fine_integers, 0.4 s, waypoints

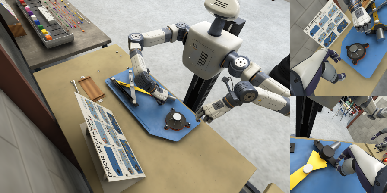R 465 44 61, -5 4 -100, -74 67 7, 0, tips 11 35 123, 16 56 125, 7 44 63, -10 42 56, -22 41 51. L 421 299 162, 0 -1 -100, -91 42 0, 47, tips 15 -16 124, 24 -78 125, 6 -78 125, -10 -41 66, -21 -39 60. Base. Camera 946 420 826, -43 -47 -77, -78 62 6
46527,4400,6113,12685,-28378,-971,25,1136,3489,12348,1607,5635,12497,674,4393,6314,-973,4165,5628,-2167,4121,5144,42077,29873,16238,16831,-26485,73,4651,1535,-1609,12440,2389,-7761,12526,633,-7759,12528,-976,-4064,6580,-2111,-3879,5995,0,0,0

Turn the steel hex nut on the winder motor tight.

46696,4517,6113,11944,-28716,-984,0,2108,6385,11058,2195,2877,11097,672,4475,6279,-1059,4236,5566,-2153,4185,5077,42135,29902,16217,16831,-26485,74,4632,1540,-1619,12442,2388,-7751,12527,636,-7750,12530,-979,-4070,6581,-2086,-3872,5998,1,14,4
